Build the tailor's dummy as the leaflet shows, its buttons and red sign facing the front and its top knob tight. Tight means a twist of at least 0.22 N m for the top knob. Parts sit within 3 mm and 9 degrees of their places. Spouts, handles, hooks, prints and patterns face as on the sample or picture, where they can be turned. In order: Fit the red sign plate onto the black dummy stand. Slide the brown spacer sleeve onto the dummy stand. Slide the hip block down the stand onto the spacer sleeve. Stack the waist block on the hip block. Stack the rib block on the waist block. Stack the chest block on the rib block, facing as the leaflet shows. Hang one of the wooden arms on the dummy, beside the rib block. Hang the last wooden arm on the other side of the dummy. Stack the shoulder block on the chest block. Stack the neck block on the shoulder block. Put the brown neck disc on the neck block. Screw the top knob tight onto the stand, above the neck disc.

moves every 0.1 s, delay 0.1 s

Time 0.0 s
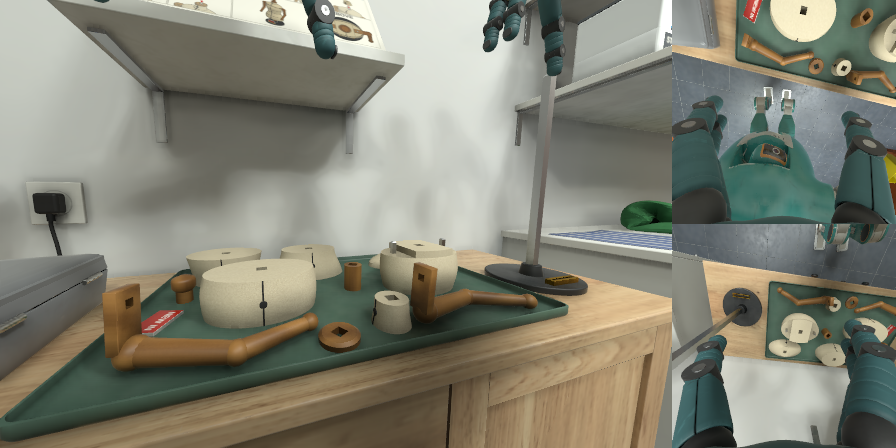C507 R567449337500600500411500454126t500425646i512574647m488574647e606417279 L482466296500600500589500546126t500575645i512426647m488426647e419422258 E473506

hold
R500497499 L500497500
R501490499e498486494 L500490499501500500500e500499504
R501481498501500501500e497474489 L501481498e501494504
R501473498e495467488 L501473498501500501500e503486502
R501470497501500500500e493467490 L501471498e505484499
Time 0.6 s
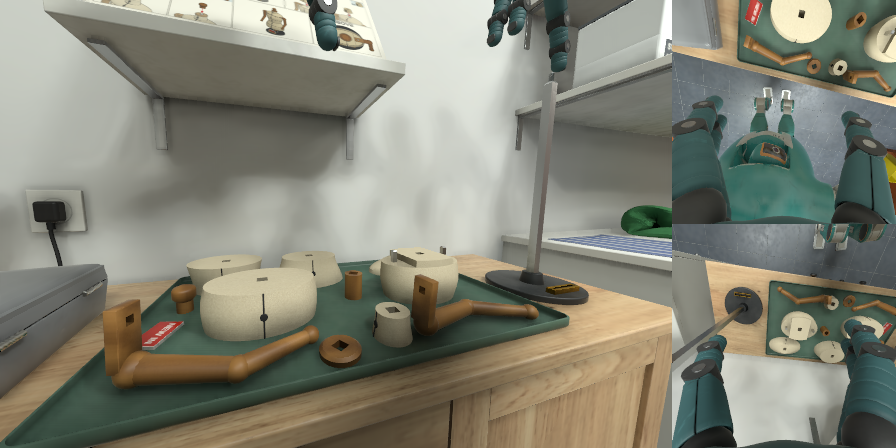C507 R568448336499600501411500454126t500425646i512574647m488574647e606417276 L482465295500600501589500546126t500575645i512426647m488426647e419425258 E473506

R501473499e495468491 L501473499501500500500e505482497
R500477499e497470492 L500477499e504481494
R500479499501500501500e497470492 L500479500e505479492
R500480499e496470491 L500480500e506480492
R500480499500500500500e493470492 L500480499e507482491
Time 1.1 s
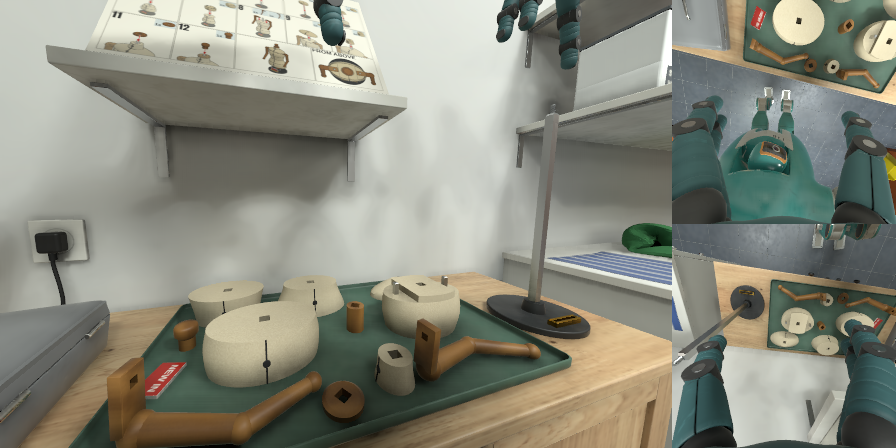C507 R569450333499600502411500454126t500425646i512574647m488574647e603413268 L484467293499600502589500546126t500575645i512426647m488426647e423430253 E473506

R499482501e490470494 L500482500e508483490
R499487503499500499500e489473497 L499487502499500500500e509487489
R498495505498500499500e490480501 L498495504e508493491
R497503506e493492505 L498503505498500499500e504502497
R498506505 L498507503
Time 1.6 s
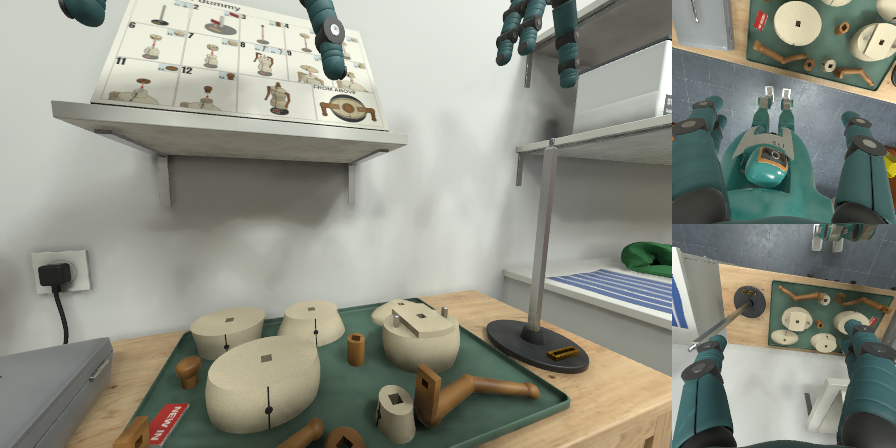C506 R569458334500600500411500454126t500425646i512574647m488574647e598415267 L484475293500600501589500546126t500575645i512426647m488426647e428438248 E473506

R500503502499500500500
R501497499
hold
L501498499 E498504
E491524
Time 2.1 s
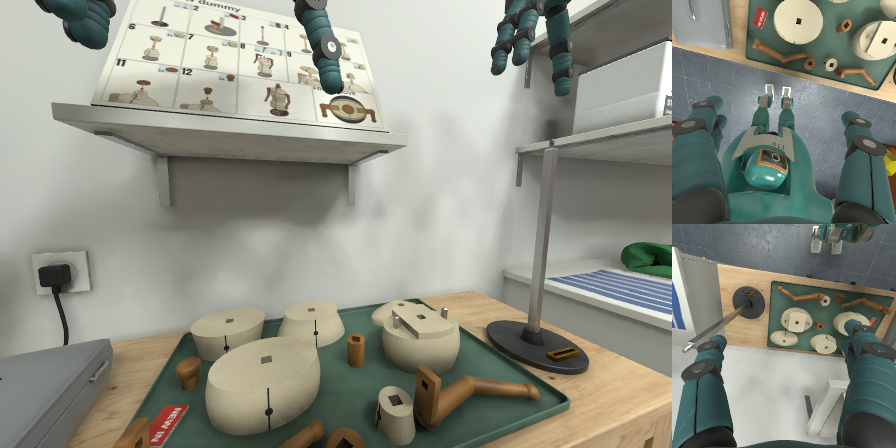C507 R569458334500600499411499454126t500425646i512574647m488574647e598415268 L483475293500600500589500546126t500575645i512426647m488426647e427438249 E473506

E479554
E468583
E463596
E467587
E478559
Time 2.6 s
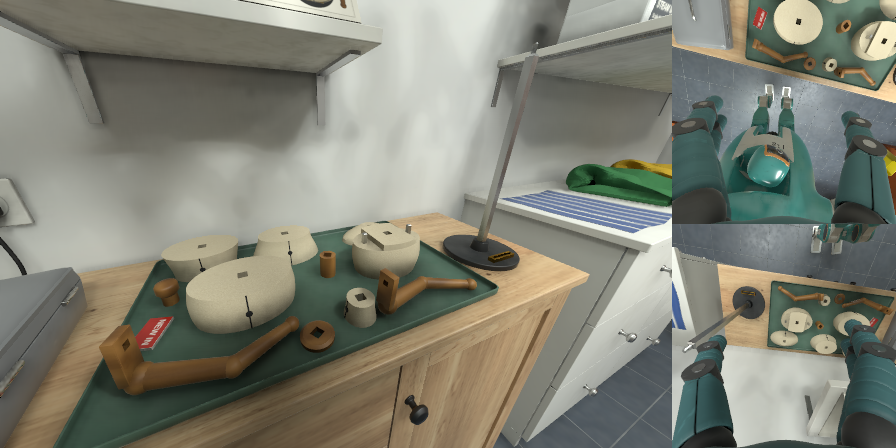C526 R555451342500600499418500443126t500425646i512574647m488574647e593408279 L475468291500600500582500557126t500575645i512426647m488426647e425431239 E465526

hold
hold
hold
hold
hold
hold
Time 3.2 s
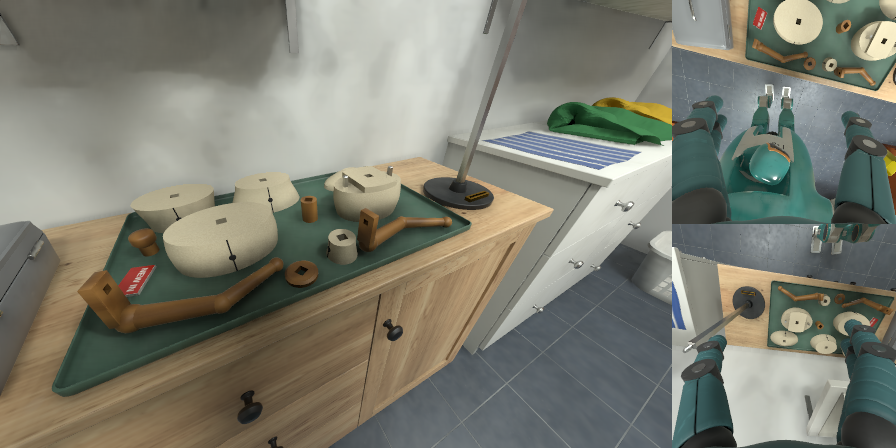C535 R549448345500600499421500439126t500425646i512574647m488574647e590405285 L472465290500600500579500561126t500575645i512426647m488426647e425428236 E462534

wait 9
R500504499501499501500t500503500i500497500m500497500 L497500496
R499510498501498503500t500512500i500489500m500489500e515508503 L494500491e492494490
R498519496501497506500i500488500m500488500 L488500482e485490481
R497529494502496509500t500510499i500489499m500489499 L483501474e478494476
R496538492503494512500t500507499i500490499m500490499 L477501467e472499471
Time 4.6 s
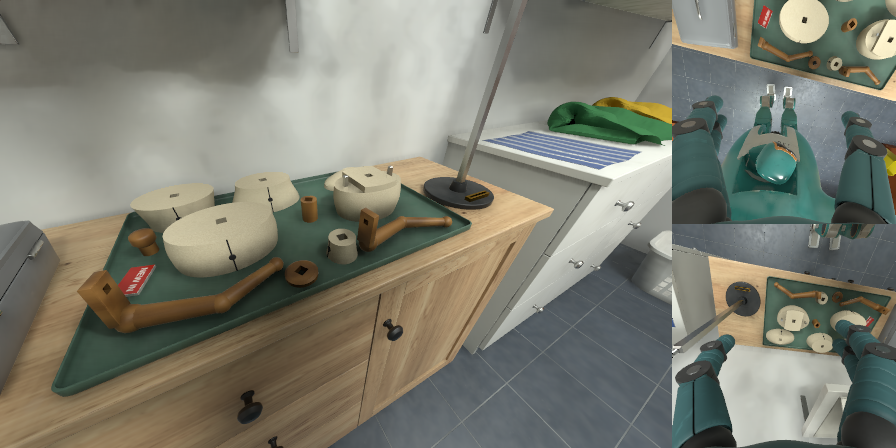C535 R548454344494600501423496436109t500436646i512562647m488562647e595408285 L468465284500600500579500561126t500575645i512426647m488426647e421426231 E462534

R495545491503493515500t500506500i500489500m500489500 L474502463
R494547491503493515500t500506500i500488500m500488500e541535502 L474501463
R493547491503493515500t500506500i500487498m500487498e527520492 L475501465
R493547490503492515500t500507500i500488494m500488494e518508485 L474502463
R493549489503492515500t500508500i500489489m500489489 L472502460
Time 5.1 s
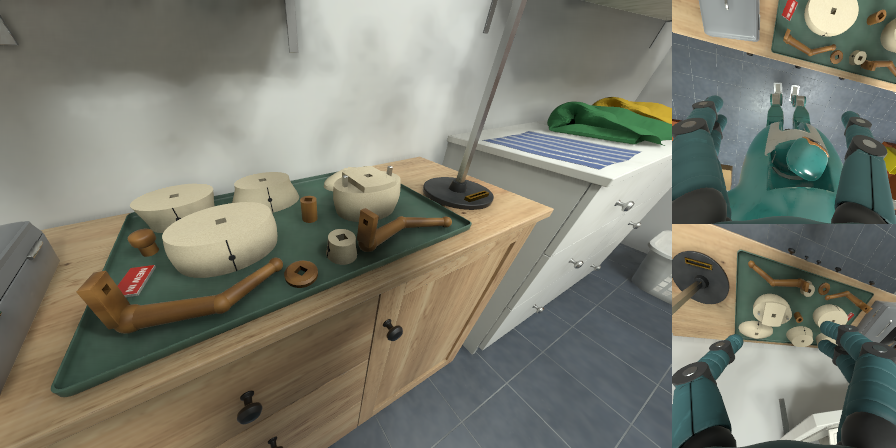C535 R544478339467594504435481426082t500446645i512545645m488545645e616422285 L455466265500600500579500561126t500575645i512426647m488426647e406427214 E462534

R489549489503493514500t500509499i500495493m500495493 L471501459
R483546490503493511500t500509496i500497495m500497495 L471501459
R474540490503494506500t500510492 L471502459
R465533490503495501500t500508493 L471502459e489506448
R459526488502495497500t500506502i500495498m500495498 L472502460e494505447
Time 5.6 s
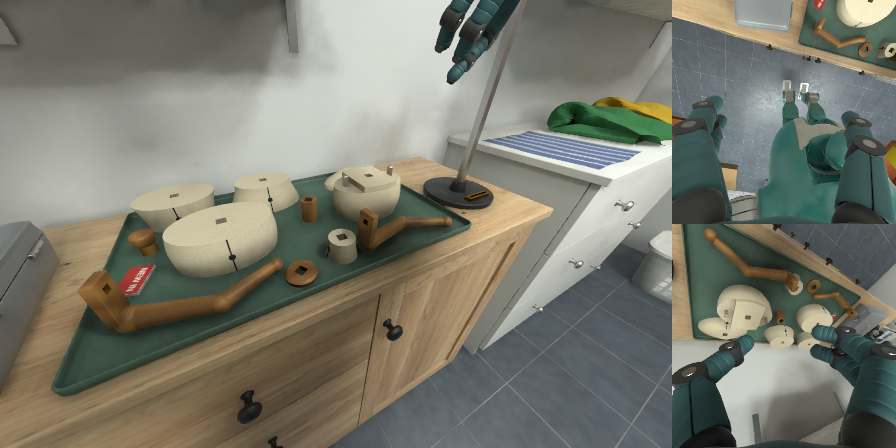C535 R534502333450587503450474417059t500460640i512536636m488536636e620427286 L439466243500600501579499561126t500575645i512426647m488426647e395431190 E462534

R458521488502496495500t500497503i500500499m500500499 L473502462
R457517491502497495500t500501496i500501500m500501500e485574554 L476501465
R454518492503498494500t500504496i500499500m500499500e466571553 L479502469
R450518491503497493500t500501495i500501501m500501501 L481501474
R448516489504497493500t500500497i500501500m500501500 L486499481
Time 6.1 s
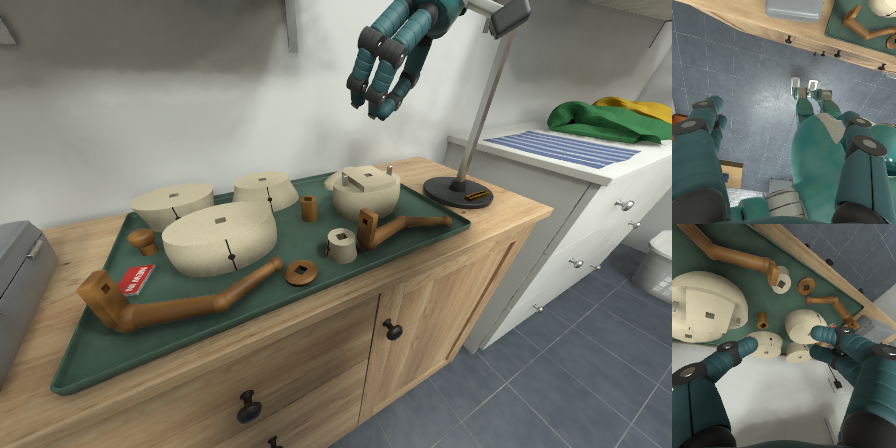C535 R510513328458591503454482413053t500464637i512534635m488534635e611458312 L426467224500600500579500561126t500575645i512426647m488426647e393435163 E462534

R448521488503497493500 L492502489
R448520489503496493500 L497500495
R448519489503496493500
R448519490503497493500
R448519492504497494500
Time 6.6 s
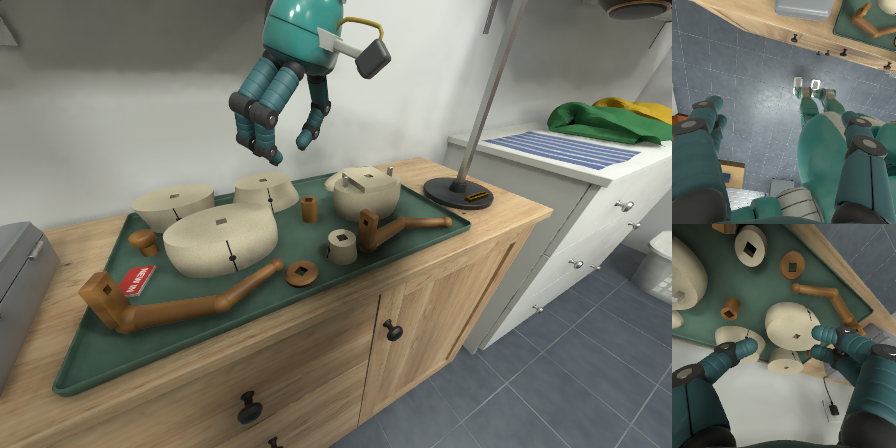C535 R483523322471595506458493409055t500463635i512536635m488536635e576479328 L423468220500600500579500561126t500575645i512426647m488426647e395436155 E462534

R448519495505497495500
R448519497506497495500
R447519498507498495500
R447519498507498496500
R448519499506497496500
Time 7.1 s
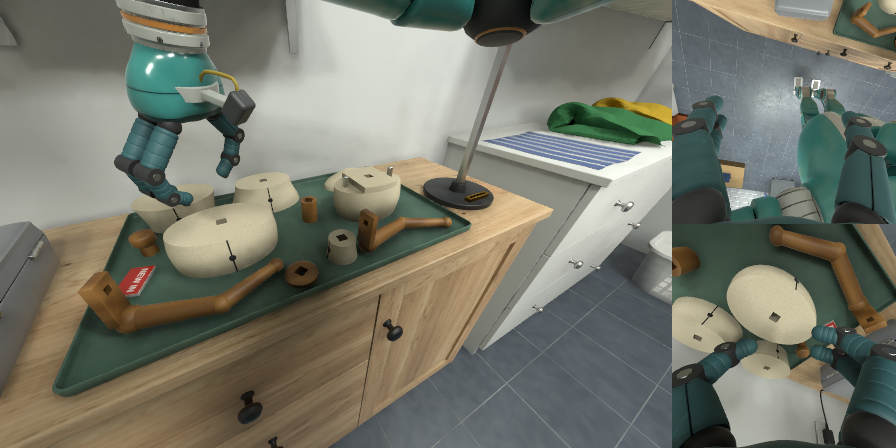C535 R455534320481597515463507407055t500463635i512536635m488536635e542484327 L423468220500600500579500561126t500575645i512426647m488426647e395436156 E462534

R450518499505498496500
R457517499502498495500
R465516499499498495500
R475514500494499494500
R484513500491499494500 L500500500
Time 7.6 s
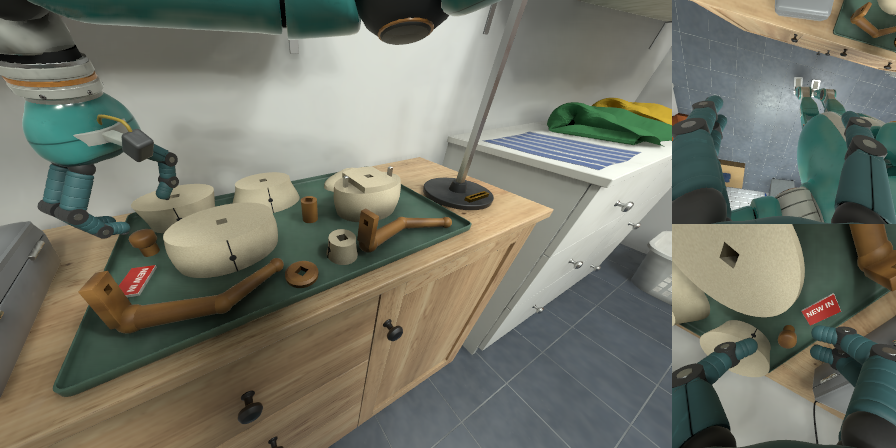C535 R432543320490598517468513406055t500463635i512536635m488536635e515485314 L423468220500600500579500561126t500575645i512426647m488426647e395436156 E462534

R492510500490499494500
R497507499491500495500
R499504499493500497500
R500503500496500498500
R500501500498500499500
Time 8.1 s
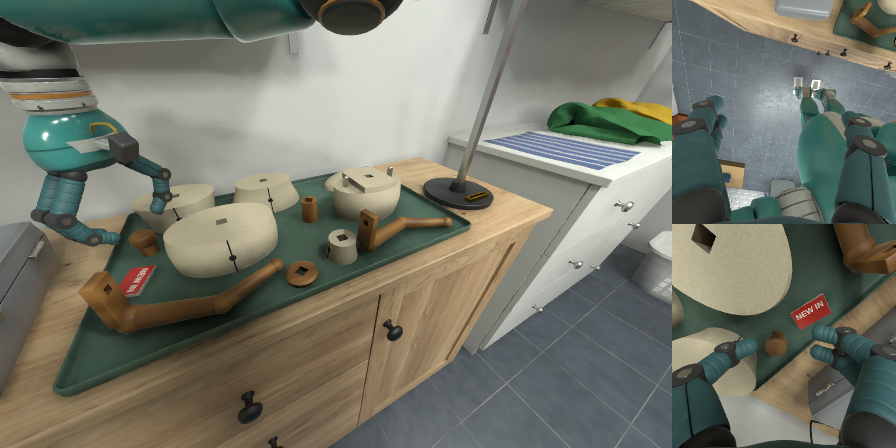C535 R429548319500600501469501405055t500463635i512536635m488536635e502484304 L423468220500600500579500561126t500575645i512426647m488426647e395436156 E462534

hold
hold
R500504501
R500509501500501500500
R500516501
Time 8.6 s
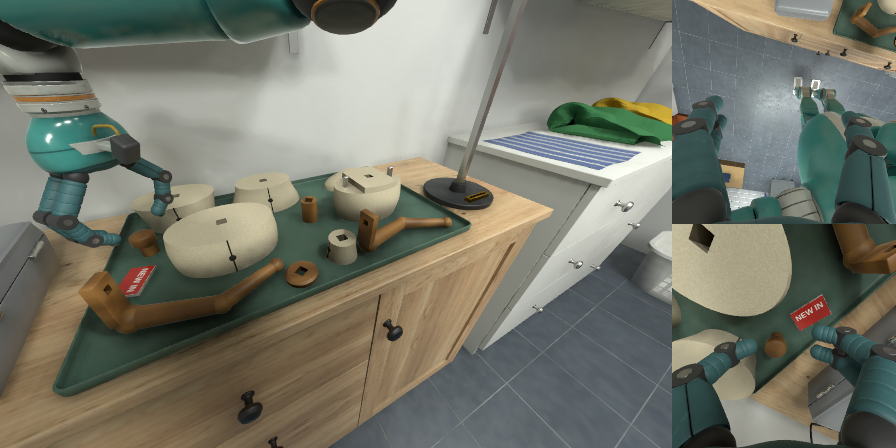C535 R429549319500600500469500405055t500463635i512536635m488536635e502484303 L423468220500600500579500561126t500575645i512426647m488426647e395436156 E462534

R500521500
R500524500
R500523501500501500500
R500517500
R500511500
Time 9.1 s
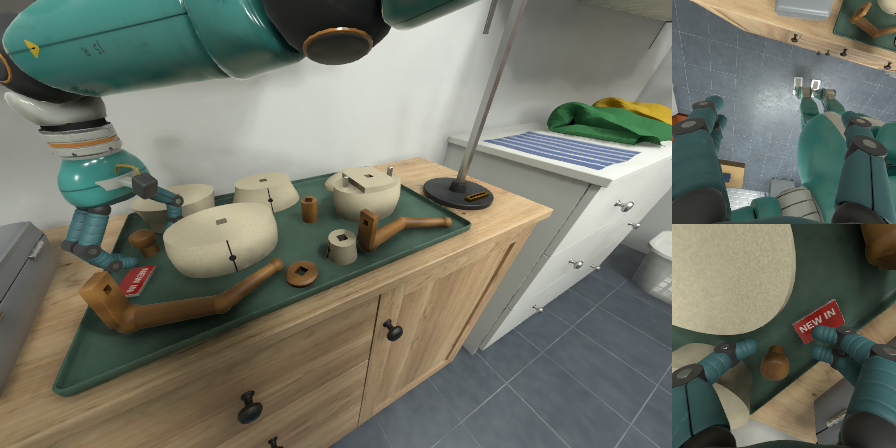C535 R429560319500600500468500405055t500463635i512536635m488536635e500489300 L423468220500600500579500561126t500575645i512426647m488426647e395436156 E462534

hold
hold
R499500500
hold
hold
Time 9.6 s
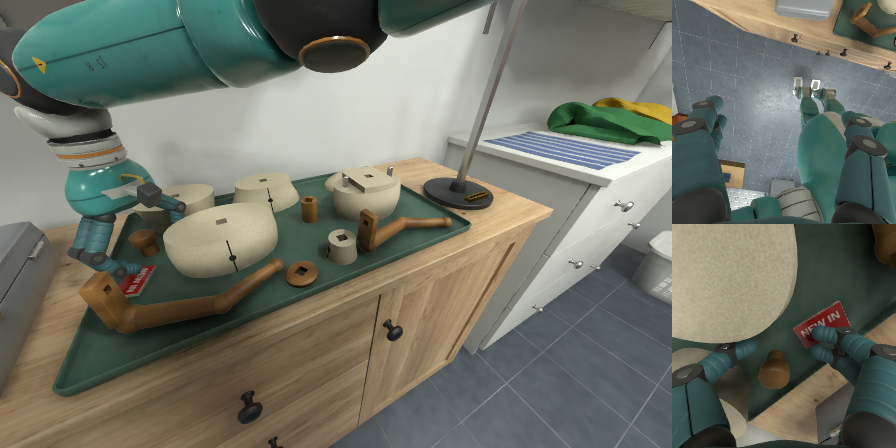C535 R429562319500600500468500405055t500463635i512536635m488536635e500490298 L423468220500600500579500561126t500575645i512426647m488426647e395436156 E462534

R500500500
R500501500
R500503500
R500505500
R500506500500499500500
R500505499
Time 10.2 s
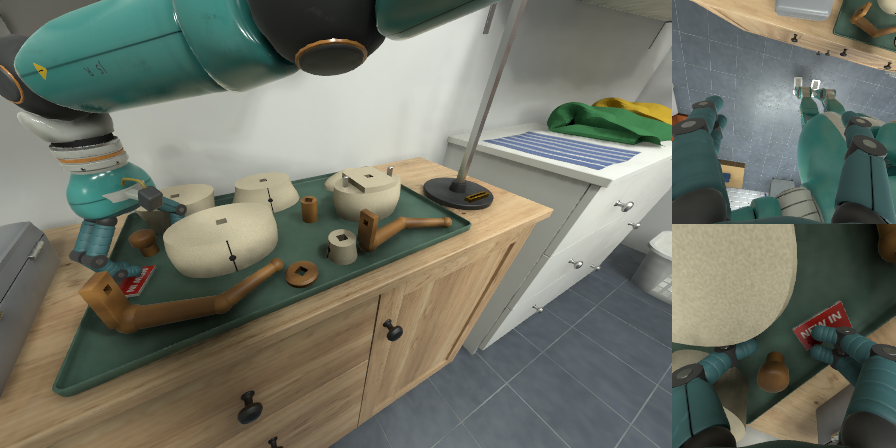C535 R429563319500600500468500405055t500463635i512536635m488536635e499490297 L423468220500600500579500561126t500575645i512426647m488426647e395436156 E462534

R500505499
R500500500
Ri500501501m500501501
hold
hold
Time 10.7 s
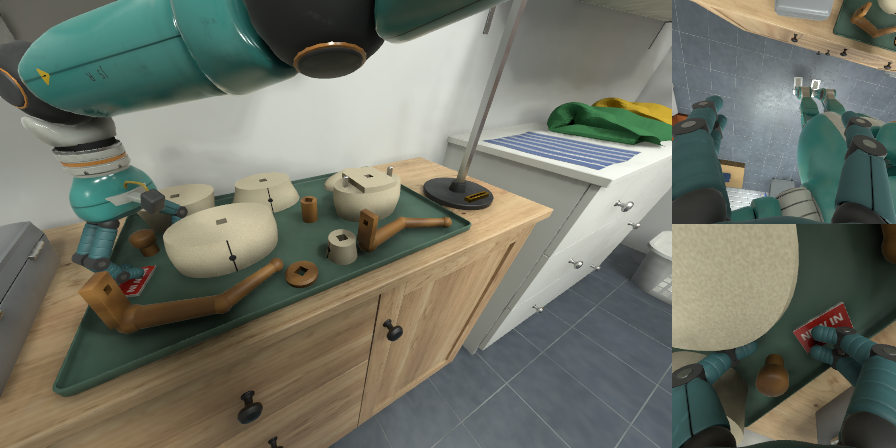C535 R429564319500600500468500405055t500463635i512535635m488535635e499491297 L423468220500600500579500561126t500575645i512426647m488426647e395436156 E462534

hold
R500500500
hold
R500501500
R501502500
R502502503
R505502506
R508502510
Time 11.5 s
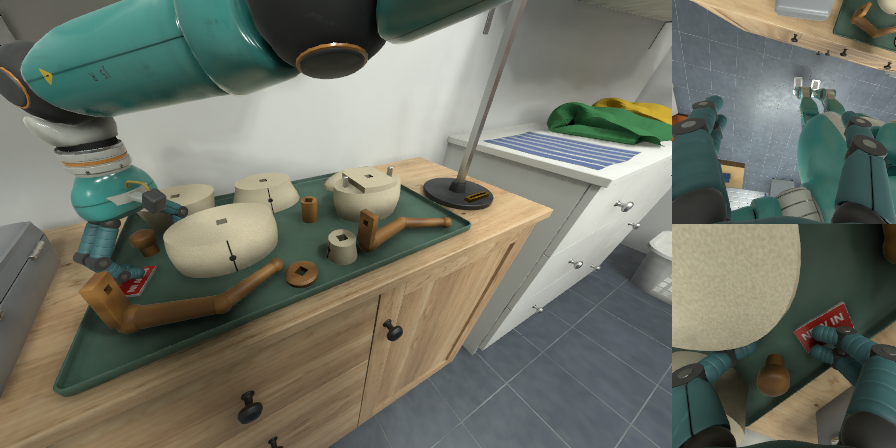C535 R429564320500600500468500405056t500463635i512536635m488536636e499491297 L423468220500600500579500561126t500575645i512426647m488426647e395436156 E462534

R510502513
R509502512500500500500
R507502509
R504502504
hold
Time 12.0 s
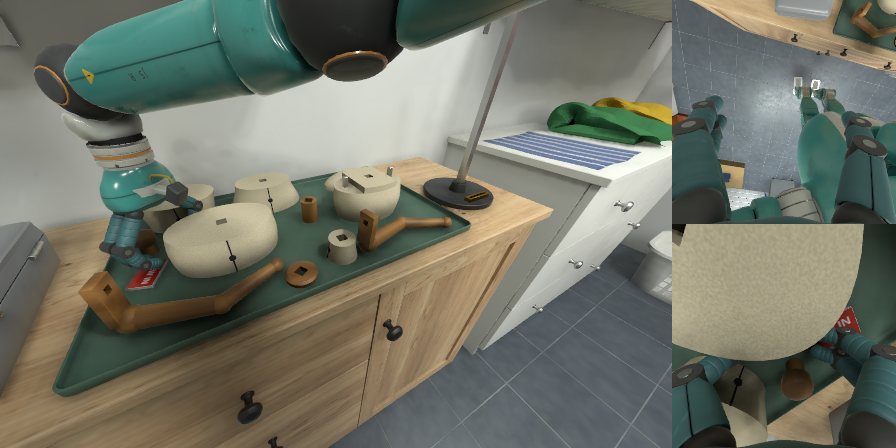C535 R433564324500600499468499405056t500463635i512536635m488536636e503491302 L423468220500600500579500561126t500575645i512426647m488426647e395436156 E462534

hold
R501499501
R501497500501498500500
R501493496501492500500
R501491491500486500500
R501492485500479500500
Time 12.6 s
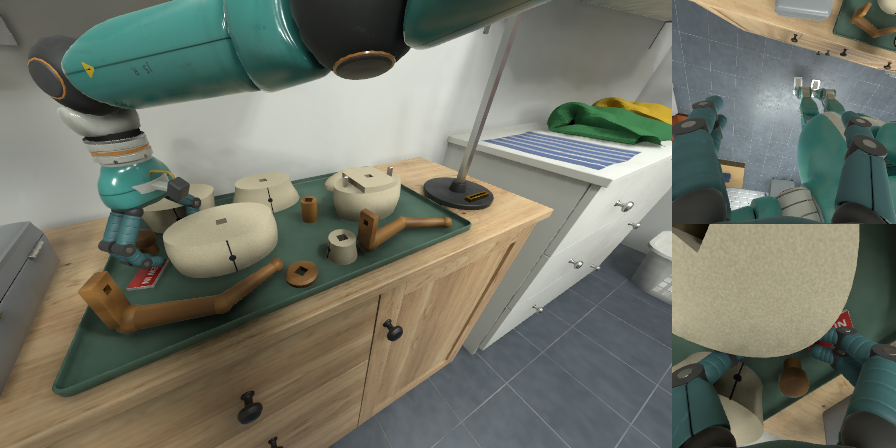C535 R434561323500600500479500402056t500463635i512536636m488536636e505491304 L423468220500600500579500561126t500575645i512426647m488426647e395436156 E462534

R501495482500475500500
R500500482499476500500
R500503486499480500500
R501504491500486500500
R502503496500492500500
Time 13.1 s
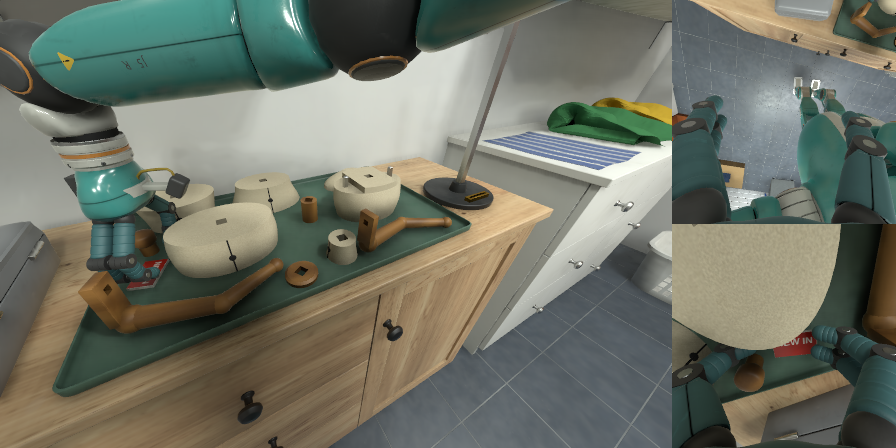C535 R434561315500600499515499401056t500463635i512536636m488536636e507491306 L423468220500600500579500561126t500575645i512426647m488426647e395436156 E462534

hold
hold
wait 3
R500501499
hold
hold
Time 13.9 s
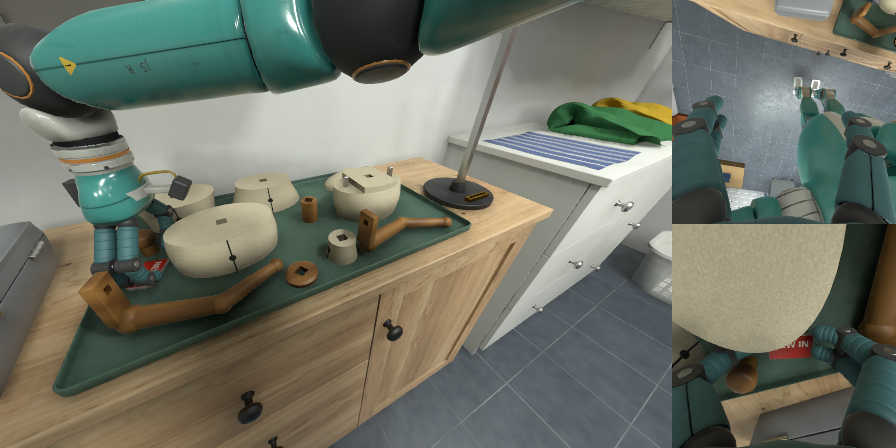C535 R434562314500600499520499402056t500463635i512536636m488536636e508492306 L423468220500600500579500561126t500575645i512426647m488426647e395436156 E462534

hold
R499500500
R498499499
R497499497500500499500
R497500496
R497501497
R498503499
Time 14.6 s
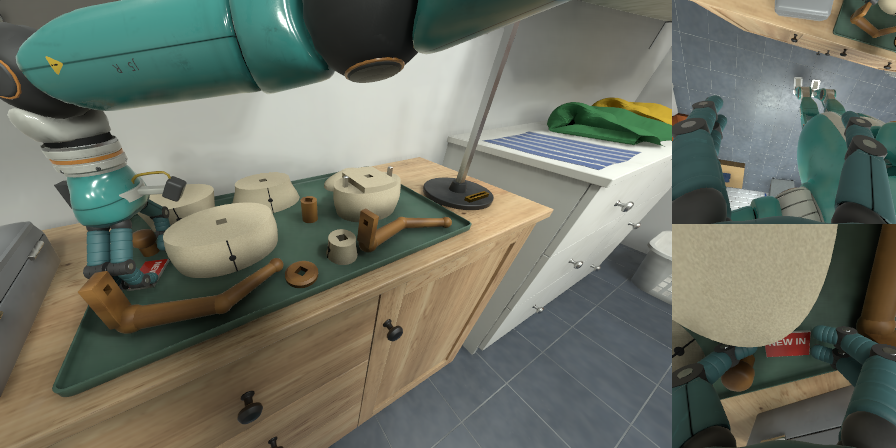C535 R433562313501600499520499402056t500463635i512536636m488536636e506492305 L423468220500600500579500561126t500575645i512426647m488426647e395436156 E462534

R499505500
R500506500
R500506500
R500506500
R500506500
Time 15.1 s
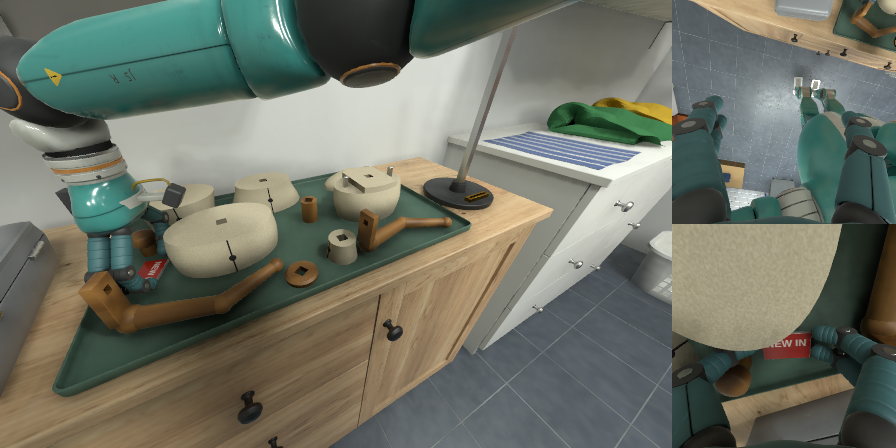C535 R433564313501600499520499402056t500463635i512536636m488536636e505492304 L423468220500600500579500561126t500575645i512426647m488426647e395436156 E462534

R500505500
R500500500
hold
R500499500
hold
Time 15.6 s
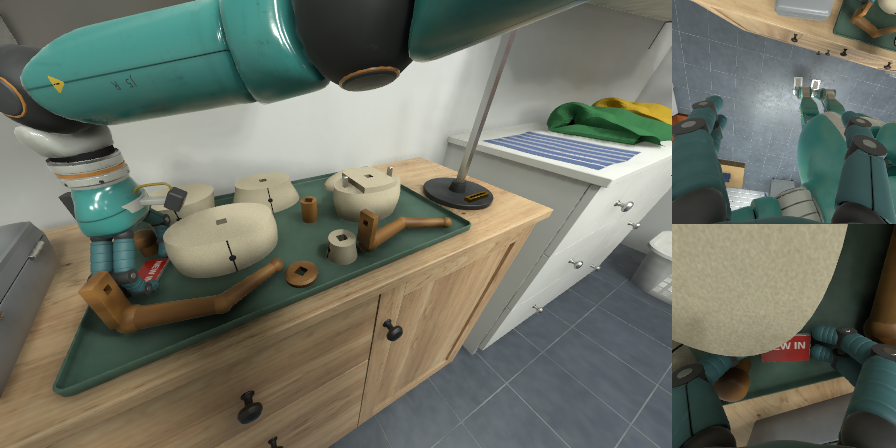C535 R433565313501600499520499402055t500464634i512536636m488536636e505493303 L423468220500600500579500561126t500575645i512426647m488426647e395436156 E462534

Rt500499500
hold
Rt500503497i500495495m500495495
Rt500505495
R500501500i500495496m500495496
Ri500496498m500496498
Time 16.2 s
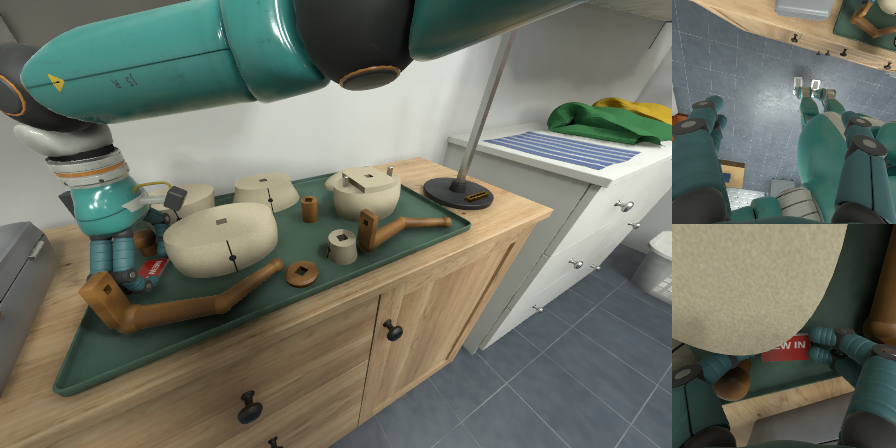C535 R433565313501600499520499402048t500467631i512531631m488532632e505493303 L423468220500600500579500561126t500575645i512426647m488426647e395436156 E462534

Rt500501499i500496499m500496499
Rt500501500i500495500m500495500
Rt500502500i500495500m500495500
Rt500503500i500495500m500495500
Rt500507500i500495500m500495500
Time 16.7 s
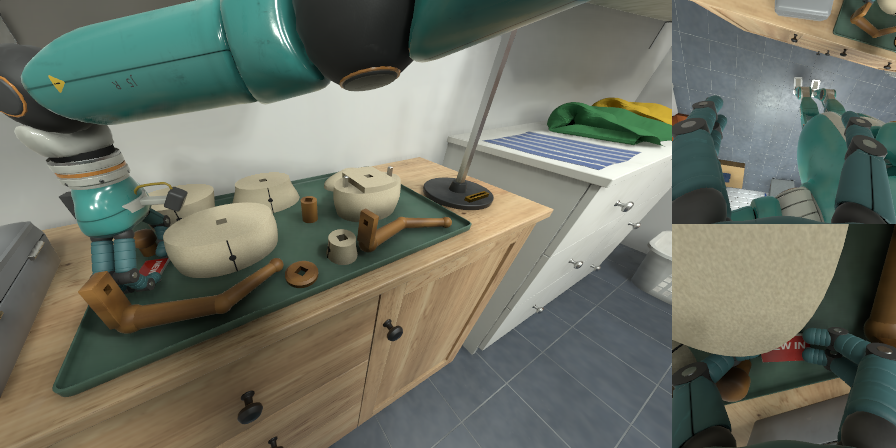C535 R433565313501600499520499402039t500469629i512525630m488525631e505493303 L423468220500600500579500561126t500575645i512426647m488426647e395436156 E462534

Ri500495500m500495500
Ri500495500m500495500
Rt500503500i500495500m500495500
Rt500503500i500495500m500495500
Rt500504500i500495500m500495500
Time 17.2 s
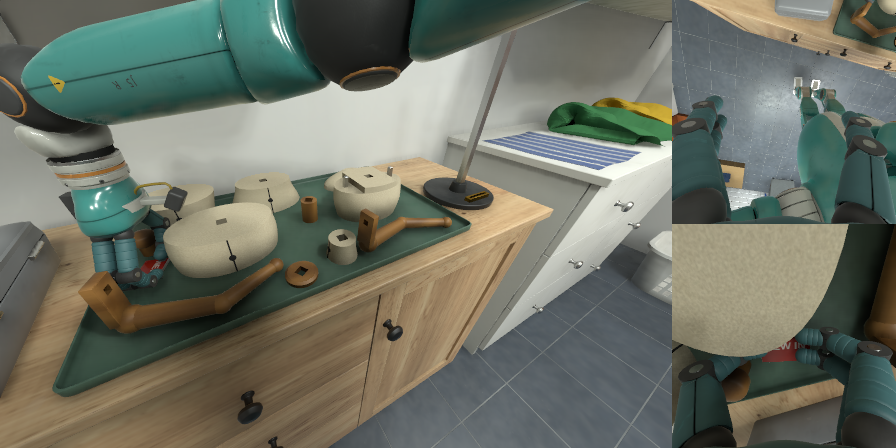C535 R433565313501600499520499402025t500476630i512518630m488518631e505493303 L423468220500600500579500561126t500575645i512426647m488426647e395436156 E462534

Rt500504500i500495500m500495500
Rt500505500i500495500m500495500
Rt500505500i500495500m500495500
Rt500505500i500495500m500495500
Rt500505500i500495500m500495500
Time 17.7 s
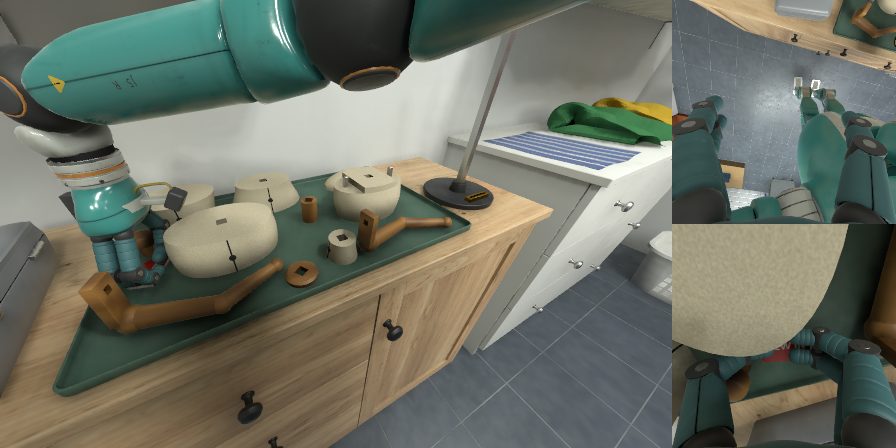C535 R433565313501600499520499402012t500482630i512511630m488511631e505493303 L423468220500600500579500561126t500575645i512426647m488426647e395436156 E462534

Rt500505500i500495500m500495500
Rt500505500i500495500m500495500
Rt500505500
Rt500505500
Rt500505499
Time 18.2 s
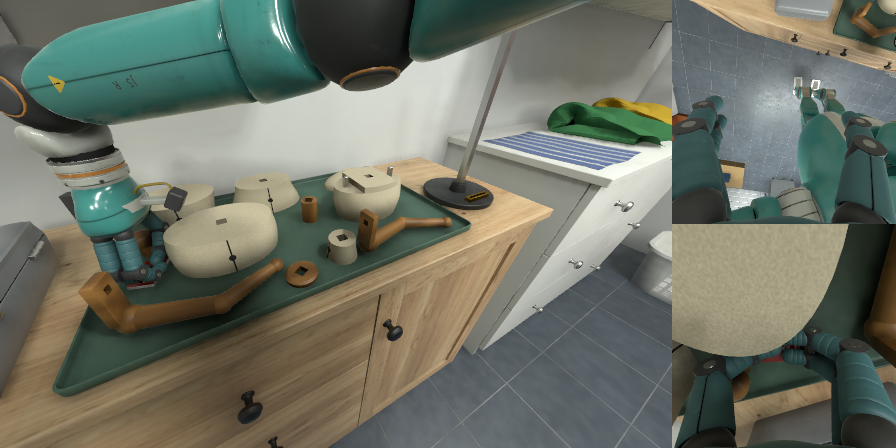C535 R433565313501600499520499402000t500490630i512505631m488505631e505493303 L423468220500600500579500561126t500575645i512426647m488426647e395436156 E462534

Rt500501499
R500499500t500502498i500498499m500498499
Rt500502498i500497499m500497499
R500499500
R500499500i500498499m500498499
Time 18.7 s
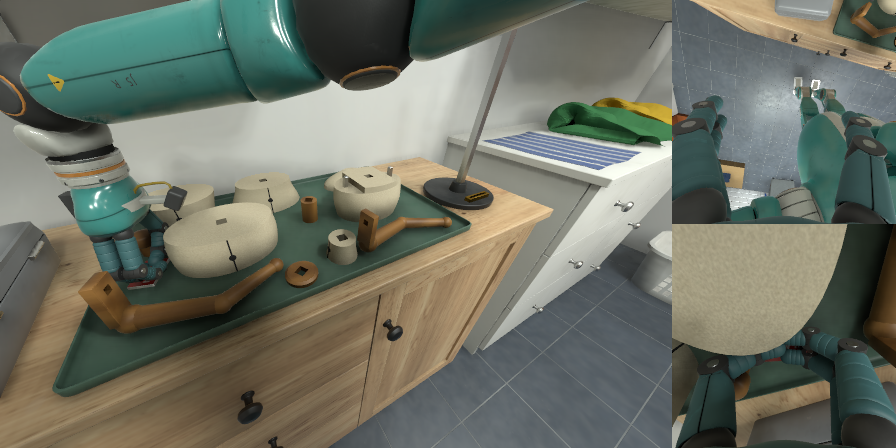C535 R433565313501600499520499402000t500493629i512503630m488503630e505493303 L423468220500600500579500561126t500575645i512426647m488426647e395436156 E462534

Rt500501500i500499500m500500499
R500499500
hold
Ri500500499m500499500
Rm500499500
hold
hold
Ri500499500
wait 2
R500499500t500500499i500499500m500500499
R500498500t500492503i500508503m500508503
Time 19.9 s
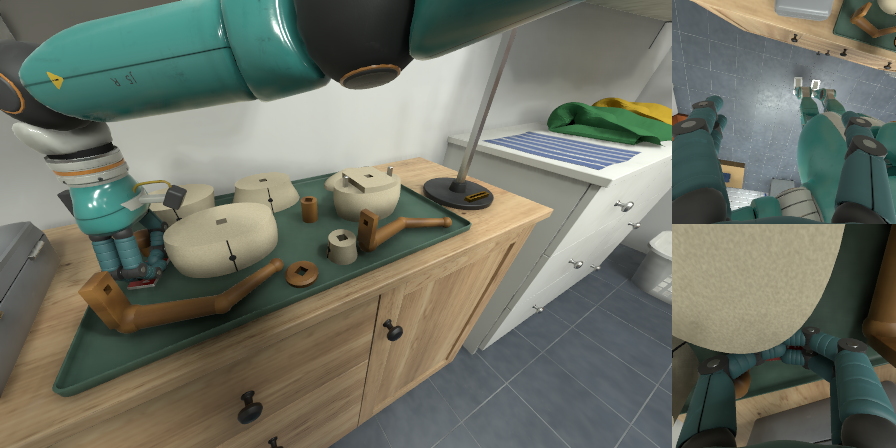C535 R433564313501600499520499402000t500493629i512503630m488503630e505493304 L423468220500600500579500561126t500575645i512426647m488426647e395436156 E462534

R499497499t500479505i500518505m500518505
R498496499499501500500t500472505i500531505m500530505
Ri500526503m500524503
R499498500m500517501
hold
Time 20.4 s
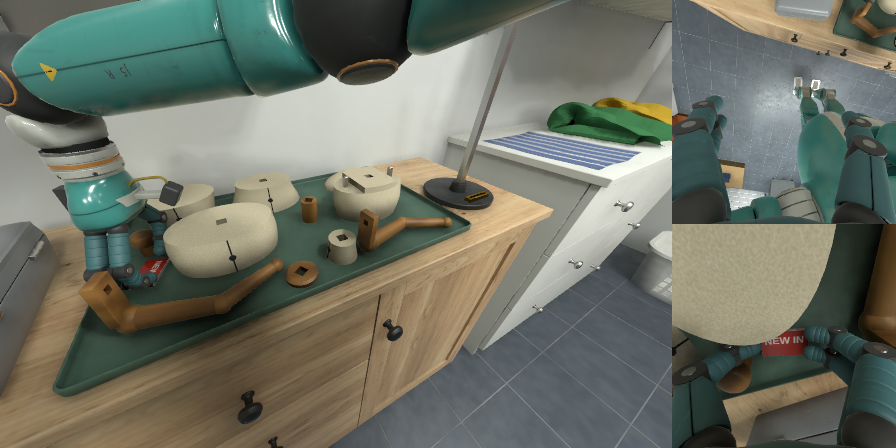C535 R432563313501600498519498402048t500466634i512531636m488530635e505492303 L423468220500600500579500561126t500575645i512426647m488426647e395436156 E462534

hold
hold
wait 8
R500501500
R500502500501500501500
R500504500
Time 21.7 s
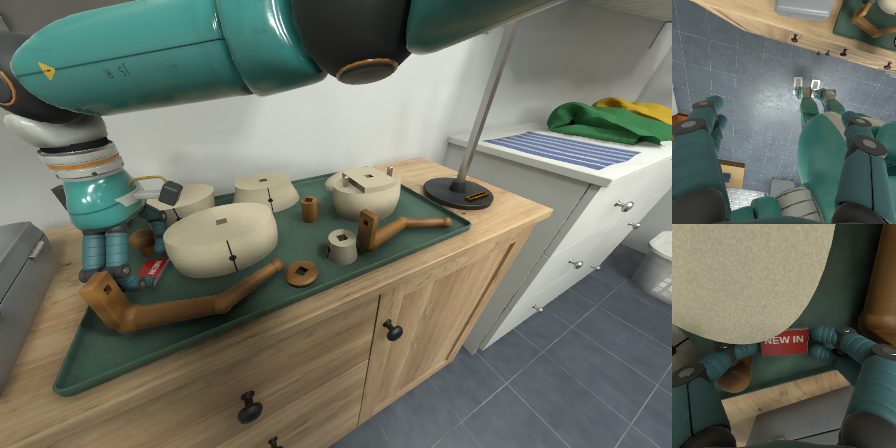C535 R432563313500600498519498402055t500464634i512535636m488535635e505492303 L423468220500600500579500561126t500575645i512426647m488426647e395436156 E462534

R501505500
R500505500
R500506500
R500506500
R500500500
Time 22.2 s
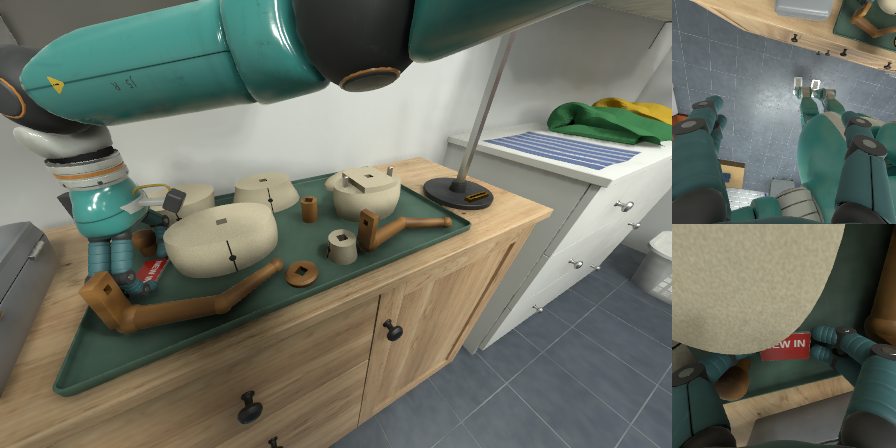C535 R432565313500600499519499402055t500464634i512535635m488535635e505493303 L423468220500600500579500561126t500575645i512426647m488426647e395436156 E462534

R500499500
hold
hold
hold
hold
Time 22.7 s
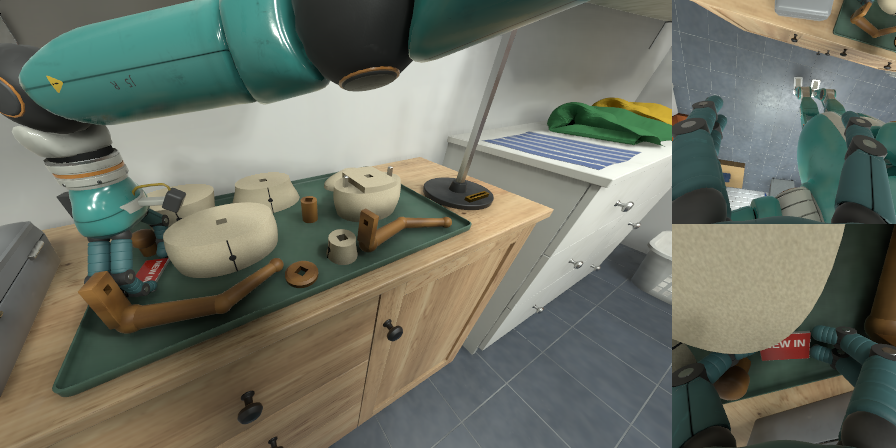C535 R432565313500600499519499402055t500464634i512536636m488535635e505493303 L423468220500600500579500561126t500575645i512426647m488426647e395436156 E462534

R500501500
R500503500
hold
hold
Rt500506495i500495495m500495495
R500503500
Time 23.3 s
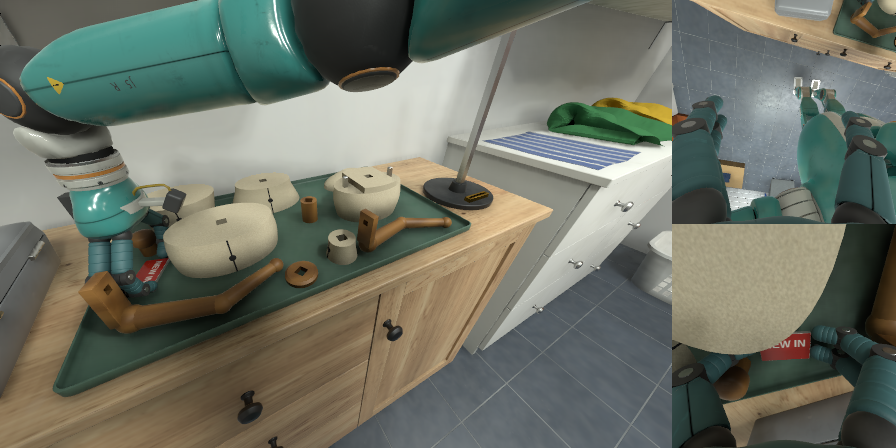C535 R432565313500600499519499402055t500464634i512536635m488535635e505493303 L423468220500600500579500561126t500575645i512426647m488426647e395436156 E462534

Ri500495496
Rt500499502i500500501m500500501
Rt500500503i500499502m500500502
Rt500501502
Rt500503499i500498499m500498499
